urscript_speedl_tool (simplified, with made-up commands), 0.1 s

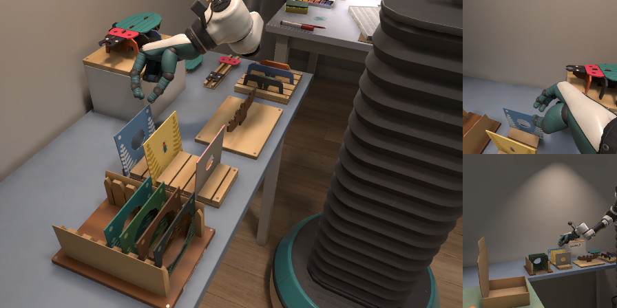R -153 411 649, -31 76 -57, -92 -8 39, 12, tips 15 33 124, 24 60 125, 7 60 125, -10 40 66, -21 39 60. Base. Camera 540, 3 65 76, 100 -4 0

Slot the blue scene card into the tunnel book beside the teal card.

speedl(in_tool([-0.054, -0.002, 0.066, 0.00, 0.00, 0.00]), a=5)
rq_move(223)
set_thumb([0.000, 0.000, 0.000])
set_index([0.000, 0.000, 0.000])
set_middle([0.000, 0.000, 0.000])
set_ring([0.000, 0.000, 0.000])
set_little([0.000, 0.000, 0.000])
set_base([0.000, 0.000, 0.00])
